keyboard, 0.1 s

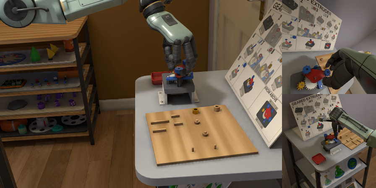R 86 358 866, 1 100 0, 66 0 -75, 35, tips 20 29 149, 31 83 150, 8 83 150, -13 48 79. Camera 483, -3 45 89, 100 7 0

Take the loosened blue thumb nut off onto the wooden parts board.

> e9 x9 thumb 0 3 0 index 0 -3 0 middle 0 -3 0
